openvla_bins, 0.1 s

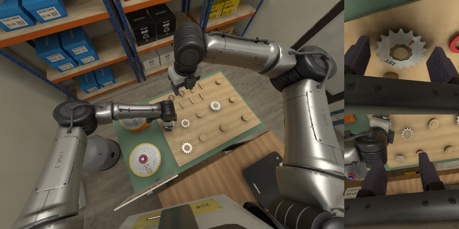R 40 -105 443, 0 36 93, 90 -40 15, 52. L -23 44 688, 0 36 93, -1 -93 36, 92. Base. Camera 688, 0 -36 -93

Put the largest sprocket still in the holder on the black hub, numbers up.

128 128 128 128 128 128 140 128 128 128 128 128 128 179 128 128 128
